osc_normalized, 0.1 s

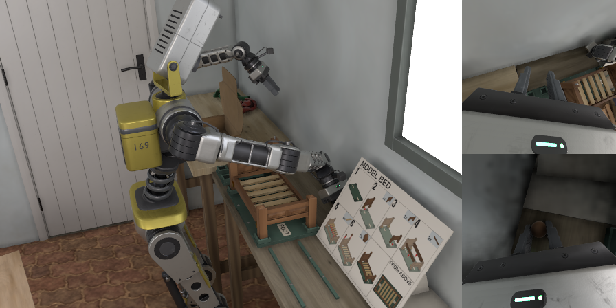R 579 -178 1, 26 -58 -77, -91 -41 0, 28. L 500 294 316, 56 -32 -76, -50 -87 0, 33. Base. Camera -134 -1393 933, 22 87 -44, 96 -28 -6

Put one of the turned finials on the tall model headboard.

[-0.032, 0.069, 0.026, 0.000, 0.000, 0.000, 1.00, 0.000, 0.000, 0.000, 0.000, 0.000, 0.000, 0.40, 0.000, 0.000, 0.000]
